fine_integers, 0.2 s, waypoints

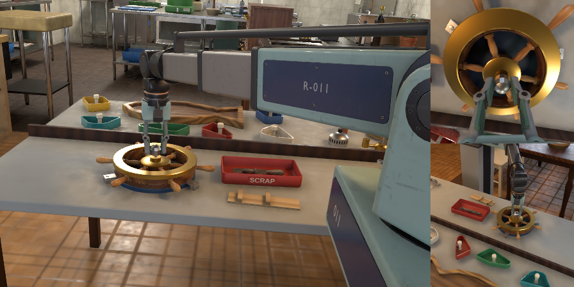R 502 -634 81, 0 0 -100, 95 30 0, 30. Base. Camera 288 393 500, 5 -93 -36, -100 -7 7
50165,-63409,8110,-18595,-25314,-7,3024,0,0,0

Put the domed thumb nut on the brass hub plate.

50165,-63409,7710,-18650,-25286,-75,1460,-51,-2,0
